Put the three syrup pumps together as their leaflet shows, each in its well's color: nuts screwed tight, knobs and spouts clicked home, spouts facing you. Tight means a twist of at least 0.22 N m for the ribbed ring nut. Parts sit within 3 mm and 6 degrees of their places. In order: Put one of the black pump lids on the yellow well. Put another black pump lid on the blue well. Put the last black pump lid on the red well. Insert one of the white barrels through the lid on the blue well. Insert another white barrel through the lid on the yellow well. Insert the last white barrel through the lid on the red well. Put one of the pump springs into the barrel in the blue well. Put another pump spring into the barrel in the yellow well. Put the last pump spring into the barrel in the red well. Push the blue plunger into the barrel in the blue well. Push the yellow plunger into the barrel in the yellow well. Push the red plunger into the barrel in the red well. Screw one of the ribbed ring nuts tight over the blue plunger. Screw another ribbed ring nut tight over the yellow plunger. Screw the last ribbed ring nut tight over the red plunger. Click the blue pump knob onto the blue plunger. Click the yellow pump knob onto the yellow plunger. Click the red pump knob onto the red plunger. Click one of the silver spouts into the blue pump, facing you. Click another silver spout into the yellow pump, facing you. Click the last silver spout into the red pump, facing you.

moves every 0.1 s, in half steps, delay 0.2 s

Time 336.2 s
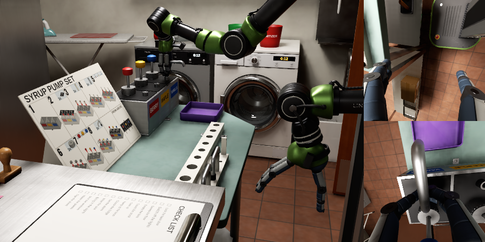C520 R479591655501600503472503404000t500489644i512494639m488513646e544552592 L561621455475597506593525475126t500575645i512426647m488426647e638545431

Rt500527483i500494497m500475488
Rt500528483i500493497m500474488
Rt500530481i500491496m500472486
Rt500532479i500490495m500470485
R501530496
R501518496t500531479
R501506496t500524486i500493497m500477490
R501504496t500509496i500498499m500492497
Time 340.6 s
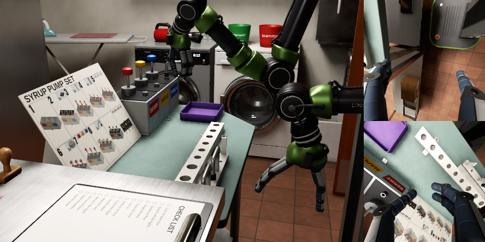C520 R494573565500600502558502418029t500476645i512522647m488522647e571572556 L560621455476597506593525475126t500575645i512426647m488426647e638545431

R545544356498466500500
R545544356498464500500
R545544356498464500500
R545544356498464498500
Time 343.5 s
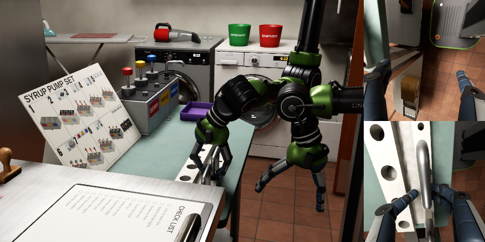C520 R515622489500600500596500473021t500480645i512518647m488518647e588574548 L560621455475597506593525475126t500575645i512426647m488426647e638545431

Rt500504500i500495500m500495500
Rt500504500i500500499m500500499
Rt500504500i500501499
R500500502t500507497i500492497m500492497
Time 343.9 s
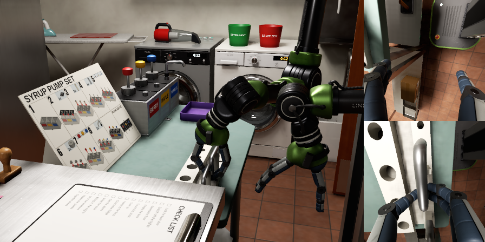C520 R515622488500600500596500473011t500485645i512513647m488514647e588574548 L560621455475597506593525475126t500575645i512426647m488426647e638545431

Rt500522488i500478491m500478491
Rt500535475i500467482m500467483
Rt500536472i500467480m500466480
R500488502t500535474i500467480
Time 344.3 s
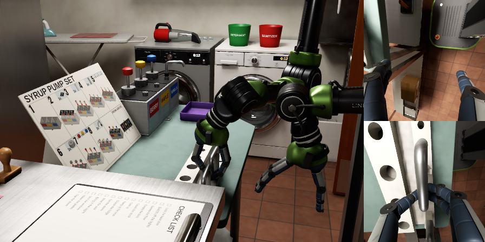C520 R515622488500600500596500473006t500488644i512511646m488512646e588574548 L560621455475597506593525475126t500575645i512426647m488426647e638545431

R500468502i500466479m500465479
R497438504t500535474i500465478m500464478
R497408504498504502500i500464478
R496386513498508500500t500533476i500466479m500465479
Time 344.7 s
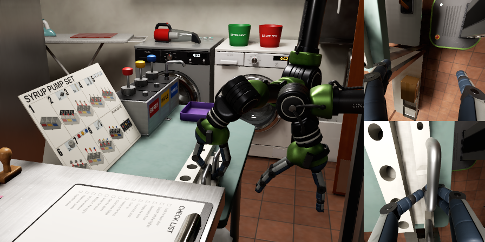C520 R516621488500600500596500473003t500491642i512511646m488512646e588574548 L560621455475597506593525475126t500575645i512426647m488426647e638545431

R493374527500516500500t500529481i500469483m500469483
R487376550500524500500t500527483i500472484m500471484
R478392575500534500500t500530480i500469482m500468482
R470414600500542500500t500534476i500466479m500465479
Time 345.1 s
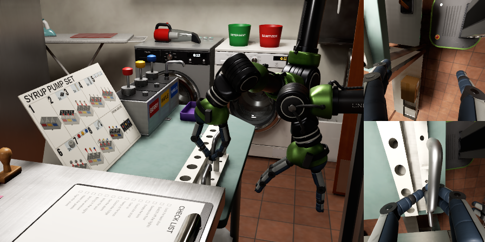C520 R515606490500600499595500470003t500491642i512510646m488512646e587574547 L560621455475597506593525475126t500575645i512426647m488426647e638545432

R462436621502546498500t500535474i500464477m500463477
R458454633502548498500
R456464640502548498500
R456472642502546500500
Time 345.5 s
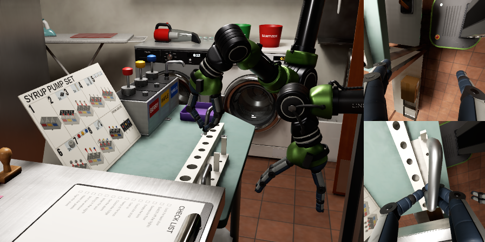C520 R510591503500600499587500452003t500491642i512510646m488512646e583574546 L560621455475597506593525475126t500575645i512426647m488426647e638545432

R456474642502544500500
R456476642502542500500
R456474642502542500500
R455476644502542500500
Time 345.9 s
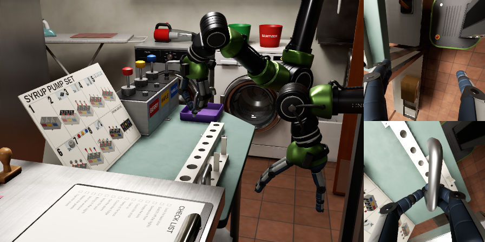C520 R503586525500600499573500431003t500490642i512510646m488512646e581573550 L560621455475597506593525475126t500575645i512426647m488426647e638545432

R455476644502540500500
R455476644502540500500
R454476642502540500500
R456478642502542500500
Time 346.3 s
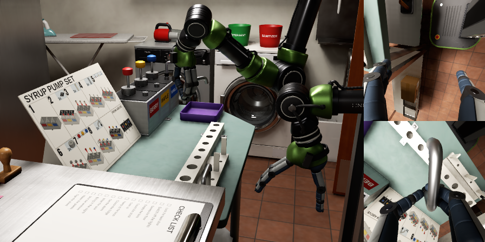C520 R496582547500600500556500417003t500490642i512510646m488512646e575573553 L560621455475597506593525475126t500575645i512426647m488426647e638545432

R456480642502542500500
R455484644500542500500
R455486644500542500500
R455488644502542500500
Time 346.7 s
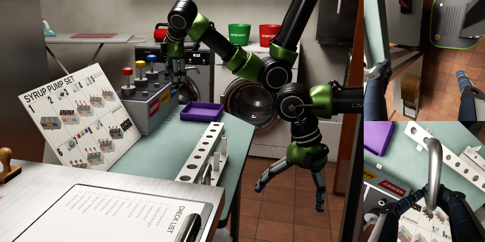C520 R489579569500600500536500407003t500490642i512510646m488512646e567570557 L560621455475597506593525475126t500575645i512426647m488426647e638545431

R455492644502544500500
R456496642502544500500
R456502642502546500500t500534475m500463476
R456510640502546502500
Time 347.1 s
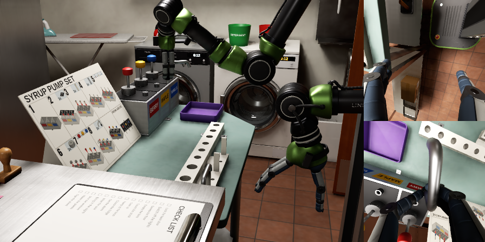C520 R481577591501600499514499401003t500490642i512510646m488512646e556566564 L560621455475597506593525475126t500575645i512426647m488426647e638545432

R458522639502548502500
R464532619502542502500
R475538591502534500500
R486534556502522500500
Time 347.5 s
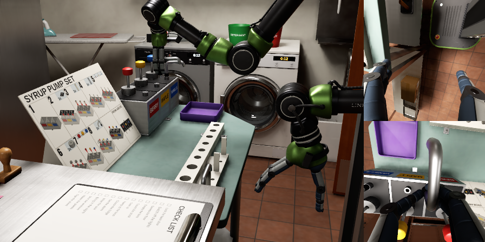C520 R474579613500600499489499401003t500490642i512510646m488512646e547559574 L560621455475597506593525475126t500575645i512426647m488426647e638545431

R493522529
Rt500533478i500465478m500464478
Rt500528483i500469482m500468481
Rt500523487i500473485m500472484
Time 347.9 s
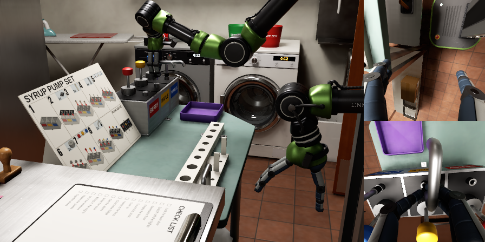C520 R470584625501600500474500403003t500490642i512510646m488512646e542555579 L560621455476597506593525475126t500575645i512426647m488426647e638545431

hold
Rt500524487
R502498498498498500500
R502498500492494501500
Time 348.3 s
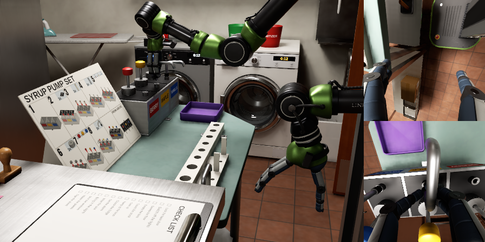C520 R470585625500600500473500404004t500489643i512510646m488511646e542555580 L560621455475597506593525475126t500575645i512426647m488426647e638545431

R504498503488490500500
R503498505484486499500
R504502503484486499500
R502510502
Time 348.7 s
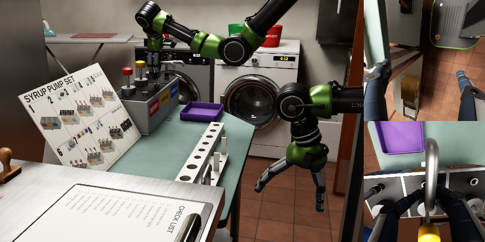C520 R470585625500600497476497403004t500489643i512510646m488511646e542554580 L560621455476597506593525475126t500575645i512426647m488426647e638545431

R502516500
R502520498
R502520498
R502520498
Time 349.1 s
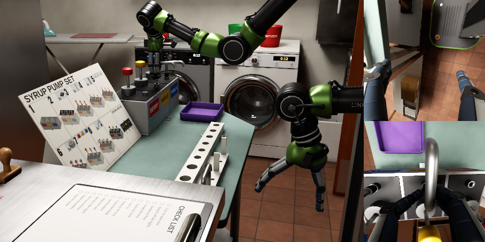C520 R470586626501600490482491402004t500489643i512510646m488511646e542554582 L560621455476597506593525475126t500575645i512426647m488426647e638545431

R502518498
hold
hold
hold
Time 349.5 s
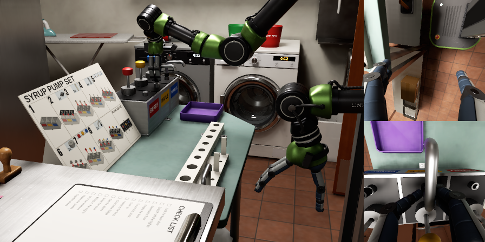C520 R470589626501600490482491402004t500489643i512510646m488511646e543555582 L560621455475597506593525475126t500575645i512426647m488426647e638545431

hold
R502498500
hold
R502502500
R502510500
R502516500
R502524500t500526485i500472483m500471483
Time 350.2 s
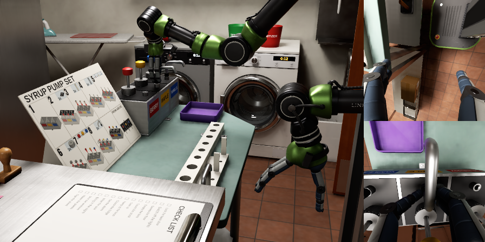C520 R470590626501600490482491402004t500489643i512510646m488511646e543555582 L560621455476597506593525475126t500575645i512426647m488426647e638545431

R502530500t500530481i500469480m500468480
R502534500t500534478i500466478m500465478
R502536500t500537472m500466480
R502536500i500466479
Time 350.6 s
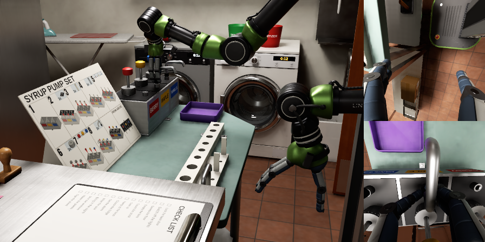C520 R470591626501600491482491402003t500489643i512509645m488511645e543555582 L560621455475597506593525475126t500575645i512426647m488426647e638545431

hold
hold
R502520500
R502508500t500529481i500473485m500473486
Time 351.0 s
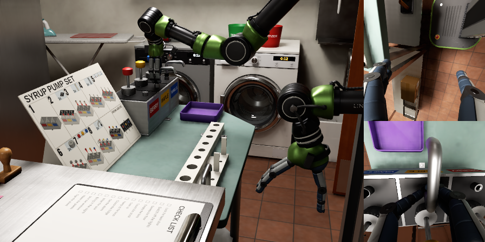C520 R470591626500600490482491402003t500490642i512510645m488511645e543555582 L561621455475597506593526475126t500575645i512426647m488426647e638545431

R502502500t500511495i500490496m500490496
R502500500t500499500i500501500m500501500
R502498498t500498500i500501500m500501500
R502498498t500497500i500502500m500502500
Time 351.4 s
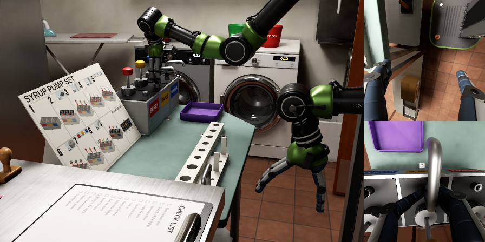C520 R470591626501599490482490402004t500490642i512511646m488512646e543555582 L560621455475597506593525475126t500575645i512426647m488426647e638545431

R502494498500498500500t500496500i500503500m500503500
R502488498t500488502i500512500m500509500
R502468500i500513500m500511500
R500444498t500493502i500510500m500508500
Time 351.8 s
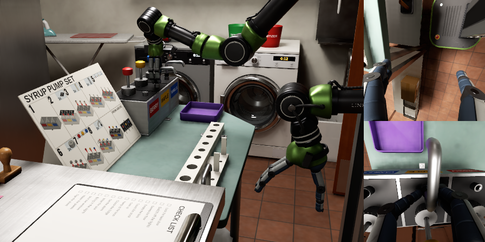C520 R470591626501599490482490402011t500486642i512514646m488516646e543555582 L560621455476597506593525475126t500575645i512426647m488426647e638545431

R497410495500496500500t500497501i500503500m500503500
R488380490500492500500t500498501i500501500m500501500
R475364479500484500500t500507499i500493499m500493499
R462360465500478500500t500501500i500497500m500498500
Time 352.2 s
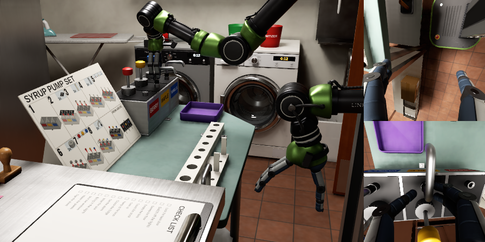C520 R470584626501599490483490402032t500476645i512525646m488525646e542554582 L560621455475597506593525475126t500575645i512426647m488426647e638545431

R450376442502468500500t500509497i500493498m500493498
R441398420502458500500t500497501i500501501m500501501
R442432396502452500500
R447460379502448500500
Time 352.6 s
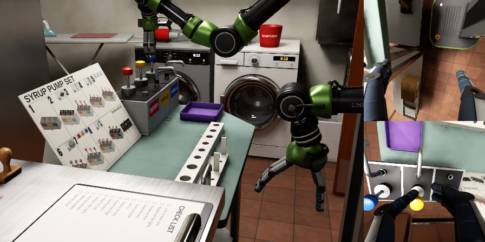C520 R465563621502600491493491401024t500480644i512521646m488521646e534546583 L560621455476597506593525475126t500575645i512426647m488426647e638545431

R462490363502448502500
R478510354502450502500
R495526349502454502500
R509534349502456502500
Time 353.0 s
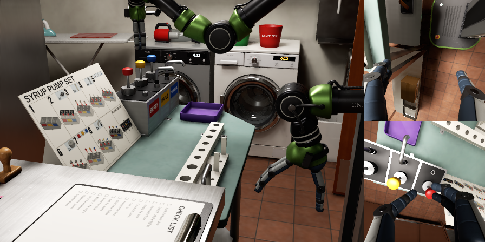C520 R456555604504600493520492402028t500477645i512522647m488522647e529543575 L560621455476597506593525475126t500575645i512426647m488426647e638545431

R523540350502460502500
R535542352502464502500
R543542355500468502500
R550542357500470500500
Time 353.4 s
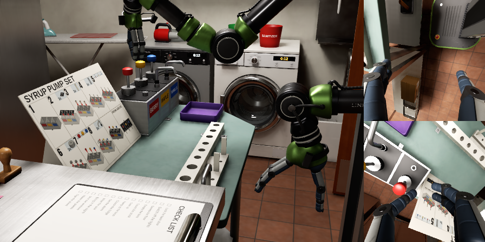C520 R456560581505600495543494410029t500476645i512522647m488522647e533550563 L560621455476597506594525475126t500575645i512426647m488426647e638545431

R556542360500470500500
R562542361502472502500
R565540364500474502500
R567540364500474502500
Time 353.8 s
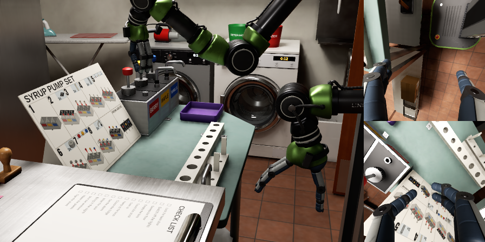C520 R463566558505600497558495418029t500476645i512522647m488522647e542557553 L560621455476597506594525475126t500575645i512426647m488426647e638545431

R571538365500476502500
R573538365500476502500
R575538365500476502500
R575538367500476500500
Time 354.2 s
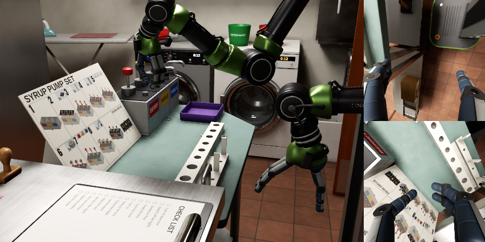C520 R473573537504600498569496427029t500476645i512522647m488522647e552563546 L560621455476597506594525475126t500575645i512426647m488426647e638545431

R575536367500476500500
R575536367500476502500
R573538367500474502500
R573540367500474502500
